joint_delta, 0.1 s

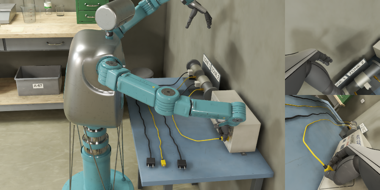R joints 90 49 -82 40 124 -87 -104, 577 -411 58, 12 2 -99, -1 100 2, 11, tips 17 36 123, 22 62 126, 6 63 125. L joints 133 20 -80 75 84 -97 54, 556 97 413, 0 0 -100, -100 0 0, 96, tips 15 12 123, 21 -106 124, 4 -106 125. Torso joints 258. Base. Camera 38 -1667 953, 12 88 -47, 99 -12 3

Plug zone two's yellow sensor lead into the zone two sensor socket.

R499503500508500503504490t503524489i499482493m499490496 L500501500501500500500500 B500500500
